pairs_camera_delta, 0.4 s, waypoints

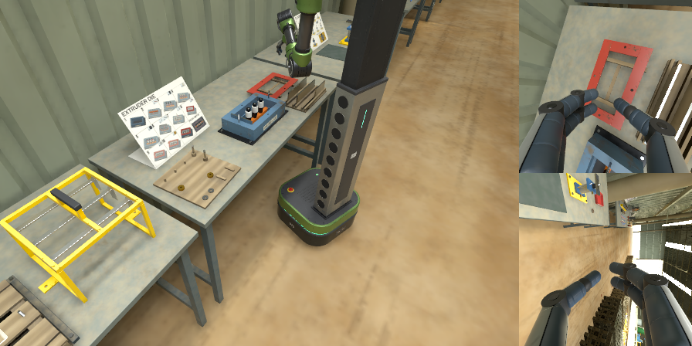R 794 -988 1945, 48 -30 83, 18 -89 -42, 12, tips 0 -15 146, 12 14 147, -12 14 146. L 145 -721 1851, -25 34 91, 89 46 8, 22, tips 0 20 145, 12 -19 147, -12 -19 147. Base. Camera 1846, 1 -73 -68

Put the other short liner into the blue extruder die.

R: position x=+0 y=+0 z=+0 rotation rx=+0.1 ry=+0.0 rz=+0.0 grip=-1 thumb thumb_x=+0 thumb_y=+0 thumb_z=+0 index index_x=+0 index_y=+0 index_z=-1 middle middle_x=+0 middle_y=+0 middle_z=+0 | L: position x=+162 y=+16 z=+39 rotation rx=-10.1 ry=+11.6 rz=+1.4 grip=+1 thumb thumb_x=+0 thumb_y=+0 thumb_z=+0 index index_x=+0 index_y=+0 index_z=+0 middle middle_x=+0 middle_y=+0 middle_z=+0 | base forward=+0 left=+0 turn_left=+0.0
